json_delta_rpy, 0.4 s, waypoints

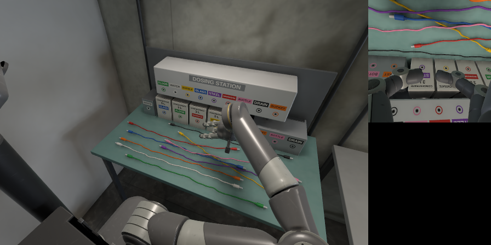R 572 -66 1016, 49 15 -86, -19 98 6, 20, tips 0 -23 158, 30 123 159, 0 20 160, -30 123 159. Base. Camera -73 -213 1648, 65 40 -65, 50 -86 -2

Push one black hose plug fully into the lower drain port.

{"arm": {"position": {"x": 102.6, "y": -115.7, "z": -55.2}, "rotation": {"roll": 1.9, "pitch": 4.7, "yaw": 4.0}, "thumb": {"thumb_x": 0.0, "thumb_y": 0.1, "thumb_z": 0.0}, "index": {"index_x": 0.0, "index_y": 3.1, "index_z": -2.3}, "middle": {"middle_x": 0.0, "middle_y": 0.3, "middle_z": 0.2}, "ring": {"ring_x": 0.0, "ring_y": 3.1, "ring_z": -2.3}}, "base": {"forward": 0.2, "left": 0.0, "turn_left": 0.0}}
